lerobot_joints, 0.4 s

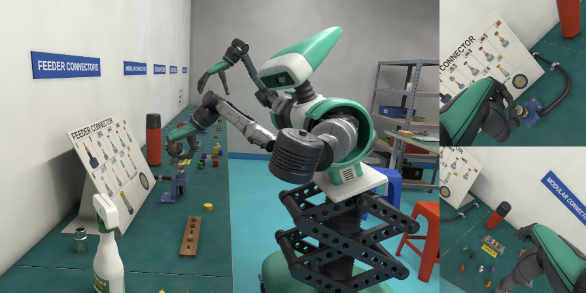R joints 148 81 -72 120 -84 101 -140, 465 -305 987, -1 1 -100, 100 0 -1, 96, tips 15 -12 123, 21 106 124, 4 106 125, -13 107 122, -28 104 102. L joints 111 55 -74 122 65 -76 53, 579 113 796, 3 -4 -100, -97 25 -4, 0, tips 18 -38 105, 20 -52 107, 6 -45 66, -10 -42 58, -22 -41 53. Torso joints 44. Camera 519 1041 1075, -7 -97 -24, -100 6 5
{"right_j1.pos": 147.9, "right_j2.pos": 80.8, "right_j3.pos": -72.5, "right_j4.pos": 120.4, "right_j5.pos": -83.7, "right_j6.pos": 101.4, "right_j7.pos": -139.7, "right_grip.pos": 100, "right_thumb_x.pos": 14.9, "right_thumb_y.pos": -12.0, "right_thumb_z.pos": 123.1, "right_index_x.pos": 21.1, "right_index_y.pos": 105.6, "right_index_z.pos": 124.2, "right_middle_x.pos": 3.9, "right_middle_y.pos": 106.3, "right_middle_z.pos": 125.3, "right_ring_x.pos": -12.6, "right_ring_y.pos": 106.7, "right_ring_z.pos": 121.6, "right_little_x.pos": -28.2, "right_little_y.pos": 104.4, "right_little_z.pos": 102.2, "left_j1.pos": 111.0, "left_j2.pos": 55.3, "left_j3.pos": -73.5, "left_j4.pos": 121.8, "left_j5.pos": 64.8, "left_j6.pos": -76.2, "left_j7.pos": 52.9, "left_grip.pos": 0, "left_thumb_x.pos": 17.8, "left_thumb_y.pos": -37.6, "left_thumb_z.pos": 104.9, "left_index_x.pos": 19.6, "left_index_y.pos": -52.2, "left_index_z.pos": 106.6, "left_middle_x.pos": 6.4, "left_middle_y.pos": -44.5, "left_middle_z.pos": 65.6, "left_ring_x.pos": -10.0, "left_ring_y.pos": -42.2, "left_ring_z.pos": 57.9, "left_little_x.pos": -21.8, "left_little_y.pos": -41.4, "left_little_z.pos": 52.6, "t1.pos": 44.5}

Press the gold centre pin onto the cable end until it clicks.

{"right_j1.pos": 147.9, "right_j2.pos": 80.8, "right_j3.pos": -72.5, "right_j4.pos": 120.3, "right_j5.pos": -83.7, "right_j6.pos": 101.4, "right_j7.pos": -139.7, "right_grip.pos": 100, "right_thumb_x.pos": 14.9, "right_thumb_y.pos": -12.0, "right_thumb_z.pos": 123.1, "right_index_x.pos": 21.1, "right_index_y.pos": 105.6, "right_index_z.pos": 124.2, "right_middle_x.pos": 3.9, "right_middle_y.pos": 106.3, "right_middle_z.pos": 125.3, "right_ring_x.pos": -12.6, "right_ring_y.pos": 106.7, "right_ring_z.pos": 121.6, "right_little_x.pos": -28.2, "right_little_y.pos": 104.3, "right_little_z.pos": 102.2, "left_j1.pos": 111.2, "left_j2.pos": 54.9, "left_j3.pos": -73.4, "left_j4.pos": 121.5, "left_j5.pos": 65.1, "left_j6.pos": -76.7, "left_j7.pos": 52.7, "left_grip.pos": 0, "left_thumb_x.pos": 18.0, "left_thumb_y.pos": -42.7, "left_thumb_z.pos": 103.6, "left_index_x.pos": 20.5, "left_index_y.pos": -47.2, "left_index_z.pos": 104.8, "left_middle_x.pos": 6.4, "left_middle_y.pos": -44.5, "left_middle_z.pos": 64.6, "left_ring_x.pos": -10.0, "left_ring_y.pos": -42.2, "left_ring_z.pos": 56.9, "left_little_x.pos": -21.5, "left_little_y.pos": -41.4, "left_little_z.pos": 52.7, "t1.pos": 44.8}
